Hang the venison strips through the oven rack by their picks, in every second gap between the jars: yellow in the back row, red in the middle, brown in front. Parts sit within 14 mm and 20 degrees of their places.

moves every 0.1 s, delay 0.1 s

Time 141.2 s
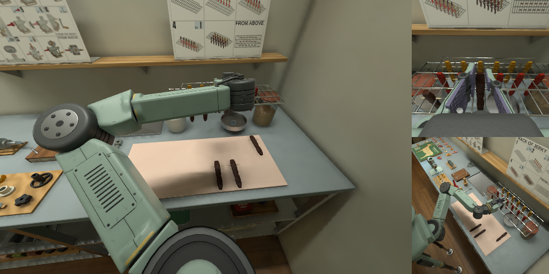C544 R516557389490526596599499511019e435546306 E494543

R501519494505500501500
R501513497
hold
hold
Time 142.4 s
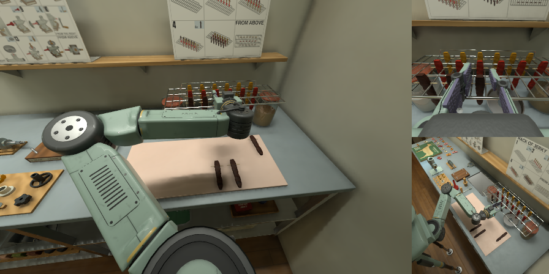C544 R516565386490518598599499511037e434550307 E494543

R500499498
R501494488495500500500
R502488476489500499500
R502486466483500499500
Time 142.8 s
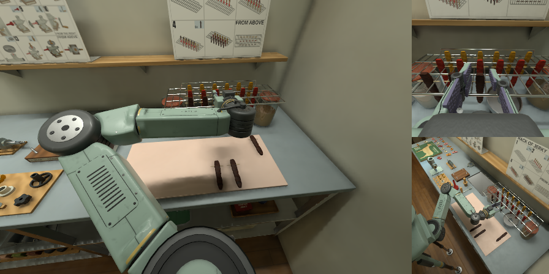C544 R517564382490523597599499510037e434549306 E494543

R501489461479500498500e500489494
R500495463477500498500e501494498
R499501466475500498500
R499507468475500498500
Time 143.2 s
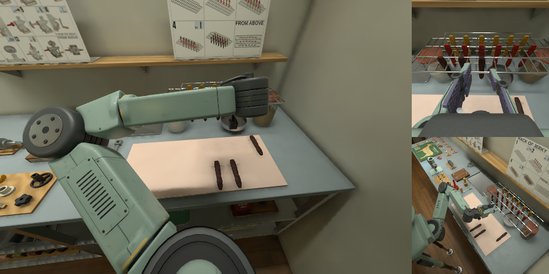C544 R517560366491552585599500510037e434545303 E494543

R498512469475500498500
R497518472476501498500
R496524474475501498500e497497494
R495530476475500498500e496499494
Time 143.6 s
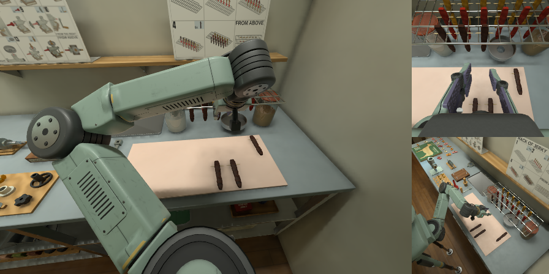C544 R516566353495579561600500508037e434545304 E494543

R495535477475500498500e495508500
R495542480475501498500e494508498
R495548482476501498500e493512498
R495552484477500497500e494523504
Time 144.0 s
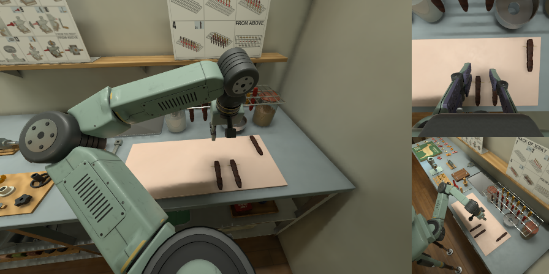C544 R513583344497596529600501507037e432546302 E494543

R497551489480500497500
R498542493485501498500
R499528496490501499500
R499514498
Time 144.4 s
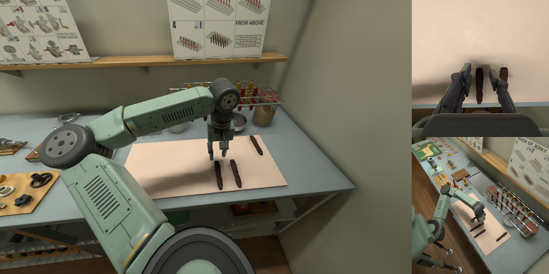C544 R512602339500600502600500506037e430557304 E494543

hold
hold
hold
R500500500
hold
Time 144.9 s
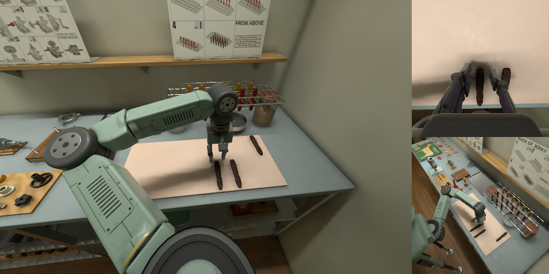C544 R512605339500600500600500506037e429559305 E494543

hold
R500507500
R499514500
R499514500
R500509500
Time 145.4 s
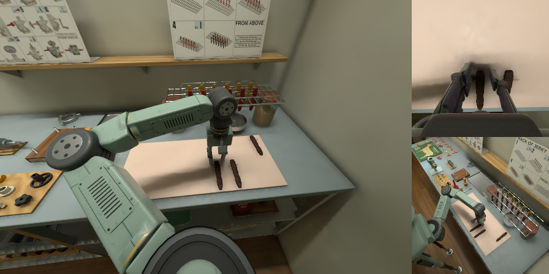C544 R512609339500600500600500506037e429561305 E494543

hold
R500501500
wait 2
R500500500499500500473
hold
